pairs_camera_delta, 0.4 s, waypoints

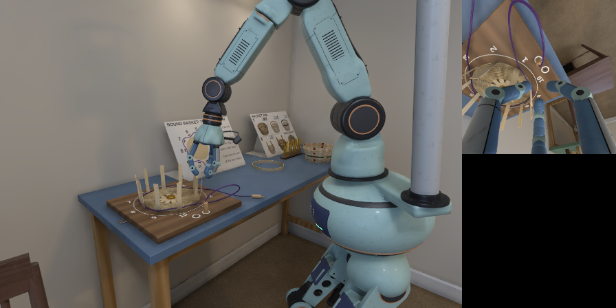R -84 56 807, -17 97 16, -28 10 -95, 30, tips 0 -23 147, 20 11 147, -20 12 147. Base. Camera 1198, 0 -97 -23

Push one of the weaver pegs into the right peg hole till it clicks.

position x=+10 y=+33 z=+14 rotation rx=+5.6 ry=-19.0 rz=-13.8 grip=-1 index index_x=+0 index_y=+0 index_z=+0 middle middle_x=+0 middle_y=+0 middle_z=+0 | base forward=+0 left=+0 turn_left=+0.0
